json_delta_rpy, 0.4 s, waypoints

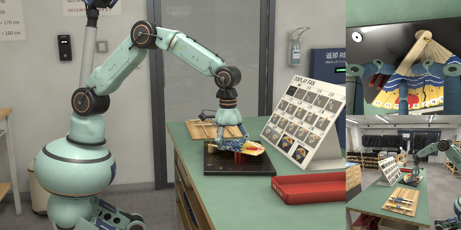R 454 -323 51, 0 0 -100, 73 68 0, 35, tips 0 -26 132, 22 12 132, -22 13 132. Base. Camera 110 -1499 452, 12 97 -22, 99 -13 -3

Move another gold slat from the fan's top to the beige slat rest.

{"arm": {"position": {"x": -0.1, "y": 0.1, "z": -2.7}, "grip": 0.19, "thumb": {"thumb_x": 0.0, "thumb_y": 5.0, "thumb_z": 0.0}, "index": {"index_x": -3.1, "index_y": -1.2, "index_z": 0.5}, "middle": {"middle_x": 4.2, "middle_y": -2.2, "middle_z": 0.8}}, "base": {"forward": -0.1, "left": 0.0, "turn_left": 0.0}}
